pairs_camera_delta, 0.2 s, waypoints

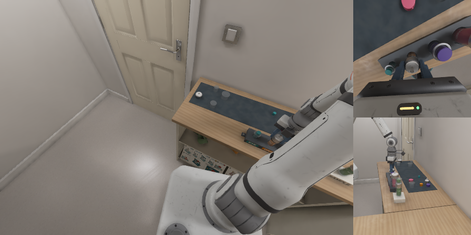R 489 100 683, -2 58 82, 66 62 -42, 38. Base. Camera 1569, 0 -56 -83

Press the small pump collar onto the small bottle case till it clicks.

position x=+0 y=+0 z=+2 rotation rx=+1.1 ry=+0.8 rz=-0.6 grip=-11 | base forward=+1 left=+0 turn_left=+0.0
